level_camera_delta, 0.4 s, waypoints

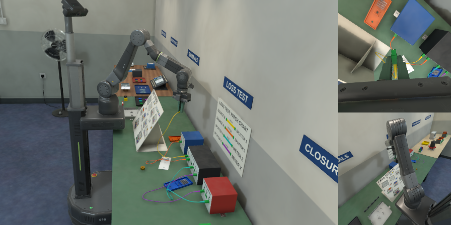R 112 641 1570, 0 100 1, 77 1 -63, 10. Base. Camera 923, 2 39 92, 100 -6 0

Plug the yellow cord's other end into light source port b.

R497625421499549500490 B500500500
